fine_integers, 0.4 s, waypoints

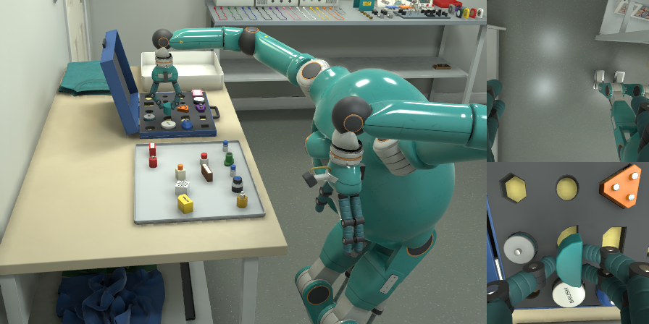R 473 -597 79, -3 0 -100, -99 11 3, 22, tips 0 -20 145, 12 21 146, -12 19 147. L 325 425 212, 1 0 -100, 0 -100 0, 126, tips 0 75 145, 12 -74 147, -12 -74 147. Base. Camera 799 1235 827, -29 -84 -46, -95 30 4
47310,-59738,7919,20877,-23228,-331,2244,0,-1958,14533,1151,2059,14623,-1152,1932,14715,32508,42470,21153,-31412,-30,-125,12610,0,7513,14545,1152,-7408,14653,-1151,-7408,14653,0,0,0

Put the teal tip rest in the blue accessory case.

47260,-60146,6617,20863,-23195,-272,776,0,-977,14246,1151,1378,14426,-1152,1044,14467,32540,42504,21139,-31408,-30,-118,12610,0,7516,14543,1152,-7410,14652,-1151,-7410,14652,-1,-6,0
